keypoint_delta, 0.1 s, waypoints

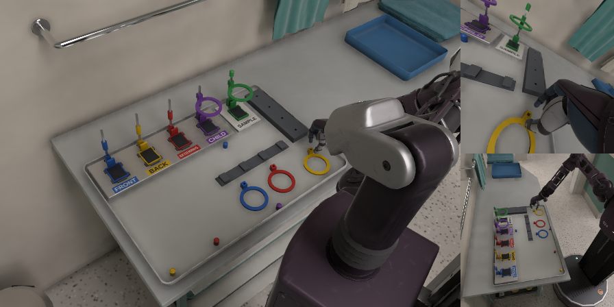R 299 882 809, -12 99 -3, -25 0 97, 15, tips 13 20 105, 12 59 106, 6 36 62, -8 34 56, -18 33 50. Base. Camera 1684, 5 76 65, 100 -7 0

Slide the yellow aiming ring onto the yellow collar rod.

R499500501500501504502501496t500500500i500500500m500500500r500500500l500500500 B500500500
